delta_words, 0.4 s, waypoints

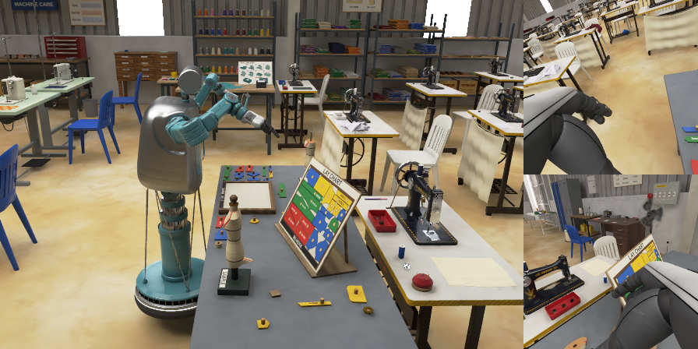R 44 496 1962, 63 70 32, 48 -3 -88, 63, tips 15 -6 125, 15 100 126, 6 44 74. L -154 554 2692, 18 94 -30, -84 -1 -54, 96, tips 16 12 123, 24 -106 124, 7 -106 125. Base. Camera 854, 0 33 94, 100 -1 0

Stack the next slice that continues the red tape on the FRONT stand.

R near 1t500500500i500500500m500500499 L left 1 up 1 near 1 tipaway 0t500499500i499501500m500500500 B526429359
